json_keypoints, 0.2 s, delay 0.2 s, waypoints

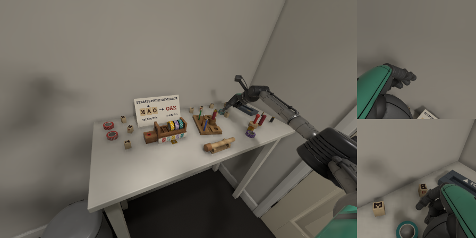R 688 -611 51, 42 31 -86, 60 -80 0, 42, tips 15 8 124, 15 85 126, 6 44 74, -10 40 66, -21 39 60. L 455 80 414, 54 -78 -32, -80 -60 9, 96, tips 15 12 123, 21 -106 124, 4 -106 125, -13 -107 122, -28 -104 102. Base. Head -25 21. Camera 198 -39 386, 73 -40 -55, -41 -91 11
{"right": {"points": [637.8, -647.8, 154.1, 669.3, -586.2, 51.3, 706.1, -635.6, 51.4], "thumb": [15.1, 7.9, 124.5], "index": [14.6, 85.1, 125.7], "middle": [6.5, 43.9, 74.0], "ring": [-9.8, 40.2, 66.0], "little": [-21.1, 38.7, 59.9]}, "left": {"points": [389.2, 173.1, 451.4, 408.3, 45.3, 418.7, 500.9, 114.4, 408.4], "thumb": [15.0, 12.0, 123.1], "index": [21.1, -105.6, 124.2], "middle": [4.0, -106.2, 125.3], "ring": [-12.6, -106.9, 121.5], "little": [-28.2, -104.4, 102.2]}, "base": [0.0, 0.0, 0.000], "head": [-0.436, 0.358]}

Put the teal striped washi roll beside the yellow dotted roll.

{"right": {"points": [639.0, -646.1, 151.8, 669.7, -584.9, 48.5, 706.8, -634.7, 48.6], "thumb": [15.1, 8.0, 124.5], "index": [14.6, 84.7, 125.7], "middle": [6.5, 43.9, 74.1], "ring": [-9.9, 40.3, 66.0], "little": [-20.8, 38.6, 59.9]}, "left": {"points": [389.2, 173.2, 451.4, 408.3, 45.4, 418.7, 500.9, 114.6, 408.4]}, "base": [0.2, -1.0, 0.000], "head": [-0.438, 0.357]}
